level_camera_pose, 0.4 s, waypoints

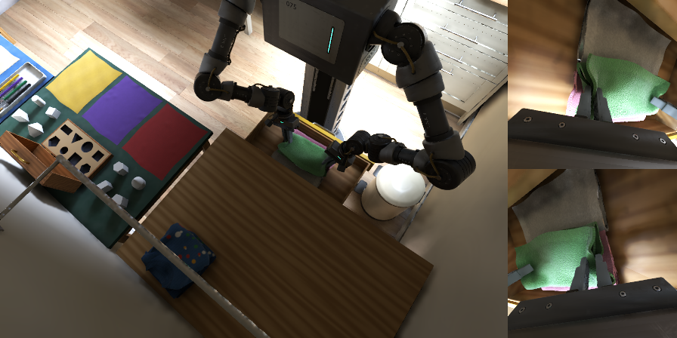R 56 1215 625, 11 90 -43, -74 36 56, 13. L 211 1215 504, -45 90 -1, -74 -36 57, 7. Base. Camera 1949, -7 93 37, 100 8 0
R514804406511590457426536556013 L553804376455590499426464557007 B500500500

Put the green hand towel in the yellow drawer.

R516807408511590457426536557008 L555807378455589499426464557005
